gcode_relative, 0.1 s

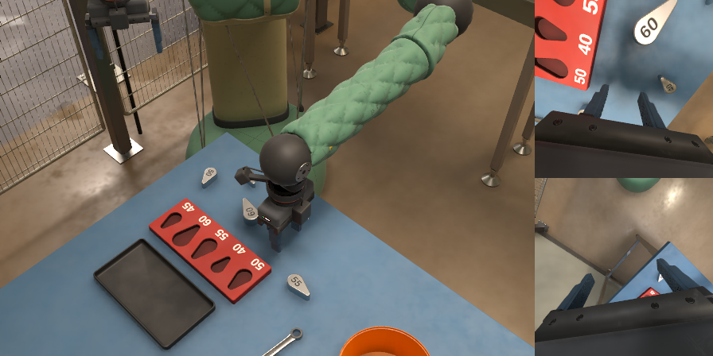R 577 -281 230, 0 0 -100, 0 100 0, 110. L 947 -12 34, 0 0 -100, -70 71 -1, 52. Camera 1670 -105 1013, -66 6 -74, 12 99 -3

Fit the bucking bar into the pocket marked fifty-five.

T2 G91 G1 X10.0 Y0.4 Z5.6 A0.0 B0.0 C-1.4 S52.0
